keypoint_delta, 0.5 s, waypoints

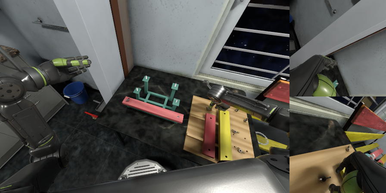R 451 603 375, 0 100 -1, 97 0 23, 17, tips 15 24 125, 15 70 125, 6 43 74, -10 40 66, -22 39 59. L -218 234 352, 87 11 49, 49 -40 -78, 96, tips 15 12 123, 21 -106 124, 4 -106 125, -13 -107 122, -28 -104 102. Base. Head -8 52. Camera 667, 0 79 61, 100 0 0

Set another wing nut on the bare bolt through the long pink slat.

R495519511502499504493500502t500500500i500499500m500500500r500500500l501500500 L500500500499500499499500499 B500500500
